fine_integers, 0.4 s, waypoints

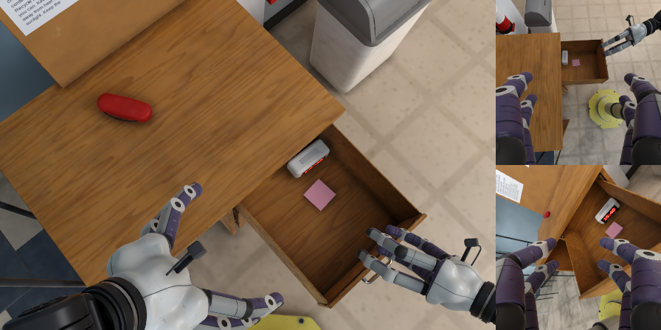R 488 -215 298, 54 71 -45, 15 -61 -78, 96, tips 29 -61 235, 29 61 234, -29 61 235, -29 -61 234. L 445 165 625, 34 -48 -81, -81 -58 1, 202, tips 29 117 235, 29 -117 234, -29 -117 234, -29 117 234. Camera 386 123 1396, 27 -1 -96, -2 -100 0
48832,-21457,29847,-21123,1475,-7169,9588,2931,-6093,23462,2948,6055,23409,-2948,6102,23472,-2948,-6079,23424,44518,16530,62476,24448,-12519,7833,20170,2948,11688,23452,2948,-11691,23447,-2948,-11691,23447,-2948,11690,23448

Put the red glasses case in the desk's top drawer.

58134,-9275,35876,-21526,-2533,-8263,9627,2932,-6135,23380,2948,6091,23414,-2948,6122,23477,-2948,-6111,23429,44547,16526,62489,24376,-12492,7857,20170,2948,11688,23452,2948,-11692,23447,-2948,-11692,23447,-2948,11690,23448
